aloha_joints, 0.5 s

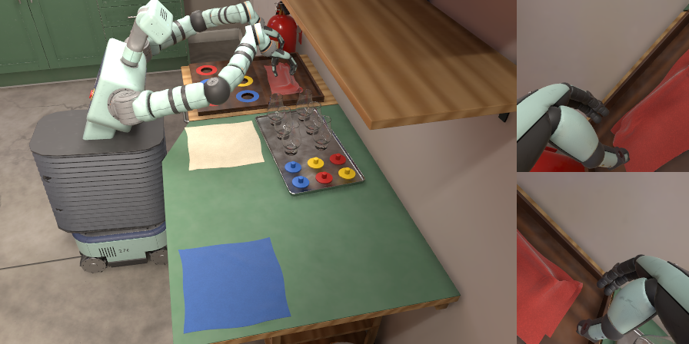R joints 124 42 -64 72 92 -100 87, 747 -48 106, 10 0 -100, 100 0 10, 47, tips 13 10 104, 18 69 105, 3 69 105. L joints 117 57 -57 82 94 -101 81, 741 151 106, 10 0 -100, -100 0 -10, 47, tips 13 -10 104, 18 -69 105, 3 -69 105. Torso joints 32. Base. Camera 408 -1582 943, 12 75 -65, 99 -16 0
[2.043, 0.994, -1.002, 1.434, 1.633, -1.755, 1.406, 0.58, 0.013, -0.010, 0.104, 0.018, -0.069, 0.105, 0.003, -0.069, 0.105, 2.172, 0.736, -1.114, 1.251, 1.603, -1.754, 1.510, 0.58, 0.013, 0.010, 0.104, 0.018, 0.069, 0.105, 0.003, 0.069, 0.105, 0.032, 0.000, 0.000, 0.000]

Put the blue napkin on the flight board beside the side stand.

[2.105, 1.052, -1.050, 1.696, 1.795, -1.912, 1.698, 0.65, 0.013, -0.007, 0.104, 0.018, -0.071, 0.105, 0.003, -0.071, 0.105, 2.170, 0.945, -1.116, 1.615, 1.785, -1.898, 1.729, 0.65, 0.013, 0.007, 0.104, 0.018, 0.071, 0.105, 0.003, 0.072, 0.105, 0.032, 0.000, 0.000, 0.000]
